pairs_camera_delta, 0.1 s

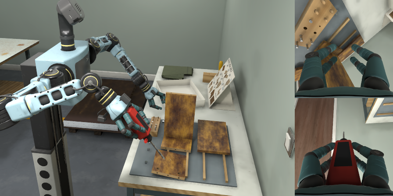R -23 101 1001, 71 68 15, 23 -43 87, 35, tips 18 -26 129, 19 25 130, -19 25 130, -19 -25 130. L 87 43 1879, 64 71 31, 63 -71 33, 34, tips 18 25 131, 19 -25 131, -19 -25 131, -19 25 131. Base. Camera 1044, 1 -90 -44

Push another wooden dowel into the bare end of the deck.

R: position x=+0 y=-1 z=+0 rotation rx=+0.0 ry=+0.0 rz=+0.0 grip=-15 thumb thumb_x=+1 thumb_y=+30 thumb_z=-13 index index_x=+1 index_y=-45 index_z=-30 middle middle_x=+1 middle_y=-45 middle_z=-28 ring ring_x=+1 ring_y=+45 ring_z=-29 | L: position x=+2 y=-4 z=+22 rotation rx=-11.7 ry=-20.7 rz=-0.3 thumb thumb_x=+0 thumb_y=+0 thumb_z=+0 index index_x=+0 index_y=+0 index_z=+0 middle middle_x=+0 middle_y=-1 middle_z=+0 ring ring_x=+0 ring_y=+0 ring_z=+0 | base forward=+0 left=+0 turn_left=+0.0
